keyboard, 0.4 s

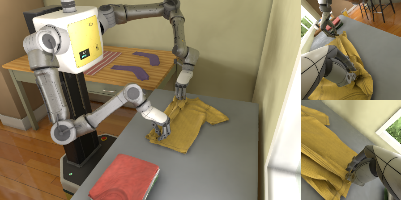R 10 662 779, 0 100 0, 93 0 -38, 0, tips 18 45 133, 25 60 136, 7 59 135, -11 53 132. L 130 662 1093, 0 100 0, 43 0 90, 0, tips 18 -45 133, 25 -60 135, 7 -61 135, -11 -56 132. Base. Camera 700, -3 53 85, 100 5 0

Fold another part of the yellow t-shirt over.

R> d20 s10 L> d20 s9 B -25 0 0.0
